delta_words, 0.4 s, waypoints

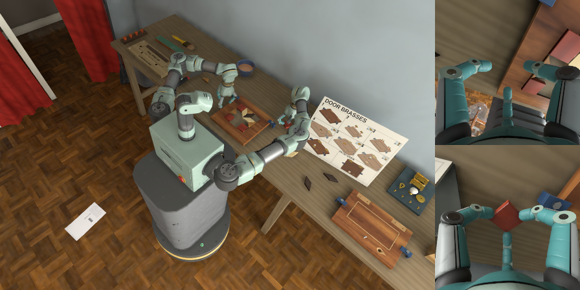R 458 1133 931, 0 100 0, -55 0 83, 48, tips 0 -33 138, 26 15 133, -28 16 134. L 84 1112 1067, -7 100 4, 99 6 12, 61, tips 0 39 141, 33 -19 141, -33 -19 141. Base. Camera 1995, 4 83 56, 100 -4 0

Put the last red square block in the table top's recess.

R left 32 up 25 away 9 ccw 21 close 15t500506498i492496496m510495495 L left 21 away 48 ccw 17 tipright 1 open 1t500500500i499500500m500500500 B500500500
